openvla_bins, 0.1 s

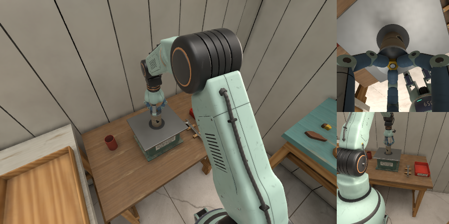R -65 -2 775, 0 69 73, 87 37 -34, 15, tips 0 -16 133, 14 8 133, -13 7 133. Base. Camera 820, 0 -69 -73

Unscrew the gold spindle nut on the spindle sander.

128 128 128 128 128 128 0 128 130 126 126 127 125 130 127 125 128 128 128
